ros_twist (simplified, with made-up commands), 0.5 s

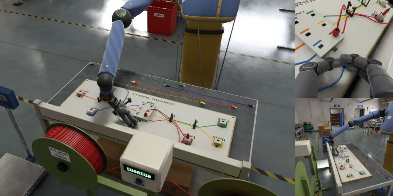R 875 -429 43, -6 56 -82, 90 39 20, 0, tips 0 -13 159, 15 -1 156, -15 18 161. Base. Camera 1975 -197 1184, -76 -10 -64, -13 99 0

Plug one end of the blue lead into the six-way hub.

twist: {linear: {x: -0.053, y: -0.002, z: 0.120}, angular: {x: -0.41, y: -0.41, z: 0.32}}
gripper: {position: 0.000}
thumb: {thumb_x: 0.000, thumb_y: -0.013, thumb_z: 0.011}
index: {index_x: 0.000, index_y: 0.011, index_z: 0.010}
middle: {middle_x: 0.000, middle_y: 0.012, middle_z: 0.009}
cmd_vel: {linear: {x: 0.000, y: 0.000}, angular: {z: 0.000}}
